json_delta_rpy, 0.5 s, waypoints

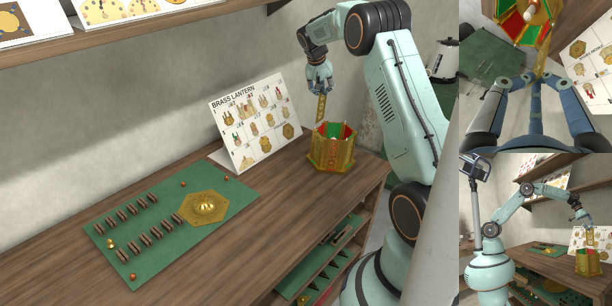R 503 -450 1088, 1 -43 -90, 100 3 0, 0, tips 0 -8 146, 5 4 146, -5 4 146. Base. Camera -62 533 1587, 61 -55 -57, -69 -72 -5

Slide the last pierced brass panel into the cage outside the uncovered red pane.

{"arm": {"position": {"x": -1.0, "y": -0.8, "z": -10.3}, "rotation": {"roll": -0.5, "pitch": 0.3, "yaw": -0.1}, "grip": 0.14, "thumb": {"thumb_x": 0.0, "thumb_y": 20.6, "thumb_z": -12.6}, "index": {"index_x": -23.4, "index_y": -15.0, "index_z": -20.4}, "middle": {"middle_x": 23.9, "middle_y": -15.0, "middle_z": -19.6}}, "base": {"forward": 0.1, "left": -0.1, "turn_left": 0.0}}
